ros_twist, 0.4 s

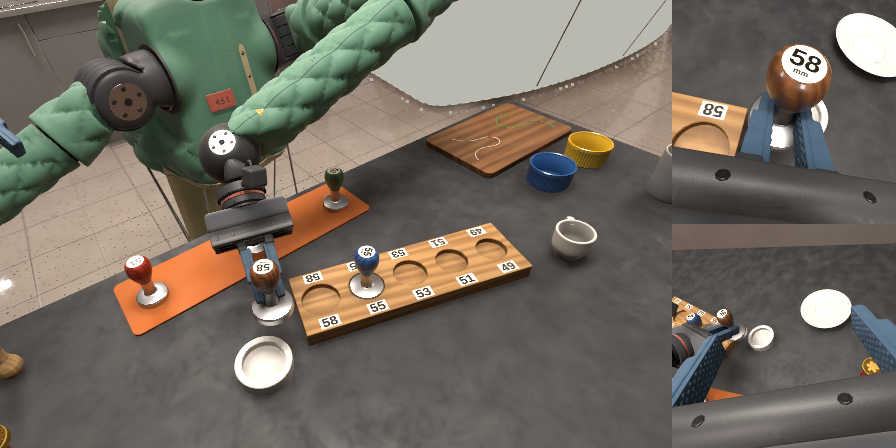R 525 -538 331, 87 21 -44, 23 -97 -1, 110. L 690 -326 105, 75 -35 -57, -43 -90 0, 17. Camera 1020 -499 528, -56 51 -65, 71 71 -5

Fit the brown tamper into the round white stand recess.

right_twist: {linear: {x: 0.001, y: -0.001, z: -0.001}, angular: {x: 0.00, y: 0.00, z: 0.00}}
right_gripper: {position: 0.110}
left_twist: {linear: {x: 0.049, y: -0.090, z: -0.081}, angular: {x: 0.00, y: 0.01, z: -0.11}}
left_gripper: {position: 0.000}
